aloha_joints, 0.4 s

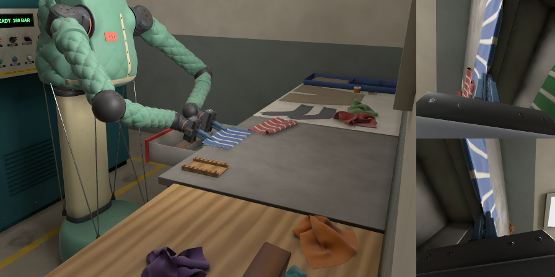R joints 60 25 -112 114 -22 -91 18, 650 41 809, 95 6 -30, 30 2 95, 3. L joints 26 52 -73 123 -36 -65 3, 638 198 809, 95 -3 -30, -30 1 -95, 3. Torso joints 755. Base. Camera 1506 -1450 1393, -48 82 -32, 86 51 2
[0.450, 0.915, -1.270, 2.144, -0.625, -1.137, 0.047, 0.03, 1.054, 0.442, -1.948, 1.989, -0.384, -1.584, 0.319, 0.03, 0.755, 0.000, 0.000, 0.000]

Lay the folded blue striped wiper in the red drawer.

[0.453, 0.916, -1.268, 2.146, -0.620, -1.137, 0.043, 0.02, 1.056, 0.444, -1.945, 1.990, -0.378, -1.582, 0.316, 0.02, 0.755, 0.000, 0.000, 0.000]
